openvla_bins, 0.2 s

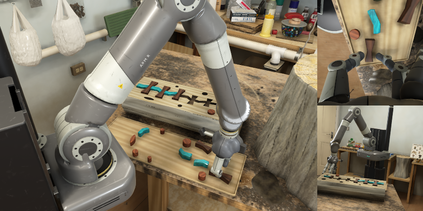R 235 229 960, 4 79 61, 59 -51 63, 32, tips 0 -29 176, 30 124 157, 0 26 178, -30 125 157. Base. Camera 794, 0 -82 -57

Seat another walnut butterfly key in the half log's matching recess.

128 136 133 128 128 128 39 128 132 128 128 128 128 128 124 128 128 128 128 128 128 128
